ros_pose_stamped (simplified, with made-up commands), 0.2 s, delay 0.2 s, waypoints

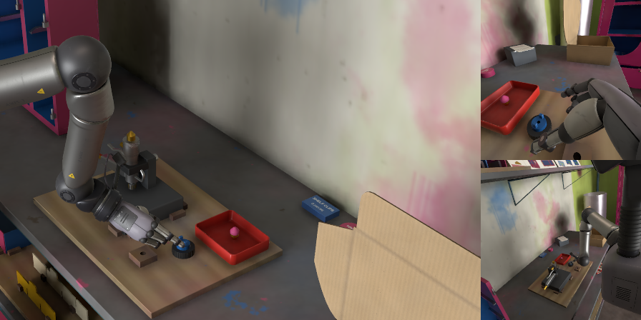R 442 -333 79, 76 -6 -65, -8 -100 1, 56, tips 13 -8 104, 13 84 105, 5 36 62, -8 34 55. Base. Camera -291 -1358 1003, 57 64 -51, 76 -64 4
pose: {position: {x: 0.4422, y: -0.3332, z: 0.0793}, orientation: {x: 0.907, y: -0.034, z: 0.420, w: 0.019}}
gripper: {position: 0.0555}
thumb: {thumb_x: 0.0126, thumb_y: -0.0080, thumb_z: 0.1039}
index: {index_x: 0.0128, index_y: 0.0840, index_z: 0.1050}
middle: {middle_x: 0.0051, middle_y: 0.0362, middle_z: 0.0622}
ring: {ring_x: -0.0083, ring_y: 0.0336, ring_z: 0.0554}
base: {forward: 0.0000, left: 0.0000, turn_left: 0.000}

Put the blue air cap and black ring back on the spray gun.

pose: {position: {x: 0.4644, y: -0.3337, z: 0.0562}, orientation: {x: 0.906, y: -0.060, z: 0.419, w: 0.030}}
gripper: {position: 0.0273}
thumb: {thumb_x: 0.0129, thumb_y: 0.0111, thumb_z: 0.1046}
index: {index_x: 0.0129, index_y: 0.0663, index_z: 0.1055}
middle: {middle_x: 0.0051, middle_y: 0.0362, middle_z: 0.0620}
ring: {ring_x: -0.0083, ring_y: 0.0337, ring_z: 0.0550}
base: {forward: -0.0001, left: 0.0001, turn_left: 0.000}
